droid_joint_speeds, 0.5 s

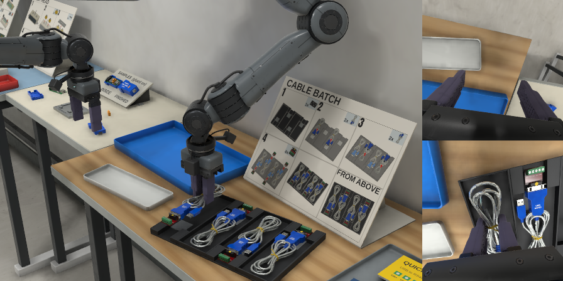R joints 18 49 -131 112 28 -60 -59, -42 -224 899, 1 -1 -100, -48 -88 0, 23. L joints -36 26 -29 128 -18 -85 17, 146 145 998, 0 0 -100, 63 78 0, 94. Torso joints 694. Base. Camera -1304 -529 1645, 89 20 -42, 20 -98 -3

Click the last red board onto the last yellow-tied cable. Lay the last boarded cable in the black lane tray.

[-0.19, -0.02, 0.29, -0.21, -0.22, 0.12, 0.05, 0.53, 0.00, 0.00, 0.00, 0.00, 0.00, 0.00, 0.00, 0.00, -0.001, 0.000, 0.000, 0.000]
